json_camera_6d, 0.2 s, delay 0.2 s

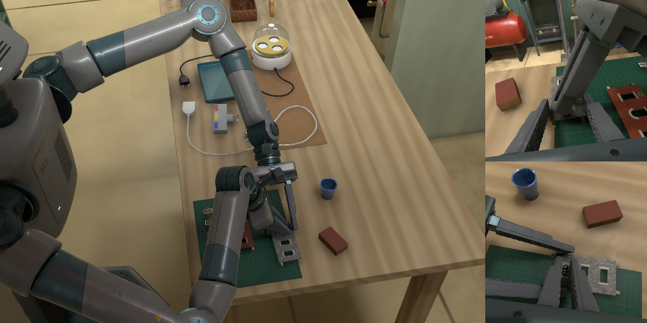R 106 171 1395, 48 48 73, 21 74 -63, 14. L 101 171 1402, 18 96 -23, -98 15 -11, 58. Camera 1155, -3 -69 -72
{"right": {"position": [0.106, 0.171, 1.395], "rotation": [0.852, -0.459, -0.252, 0.215, 0.745, -0.632], "gripper": 0.014}, "left": {"position": [0.101, 0.171, 1.402], "rotation": [0.071, -0.244, -0.967, -0.982, 0.154, -0.111], "gripper": 0.058}}

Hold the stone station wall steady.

{"right": {"position": [0.108, 0.172, 1.398], "rotation": [0.888, -0.424, -0.180, 0.204, 0.712, -0.672], "gripper": 0.012}, "left": {"position": [0.102, 0.170, 1.403], "rotation": [0.071, -0.241, -0.968, -0.981, 0.157, -0.111], "gripper": 0.057}}
